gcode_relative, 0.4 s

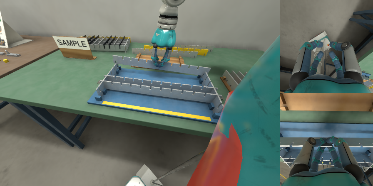R 354 -379 70, 4 4 -100, -99 17 -3, 2, tips 0 -9 122, 9 0 122, 0 7 123, -8 0 122. L 381 373 165, 0 0 -100, 97 24 0, 27, tips 0 20 123, 20 0 123, 0 -20 123, -20 0 123. Base. Head -44 44. Camera 135 -57 270, 52 -50 -69, -70 -72 0

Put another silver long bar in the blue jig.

T1 G91 G1 X0.9 Y0.0 Z-5.6 A-0.2 B0.4 C0.0 S0.0
T2 G91 G1 X0.0 Y0.0 Z0.0 A0.0 B0.0 C0.0 S27.6
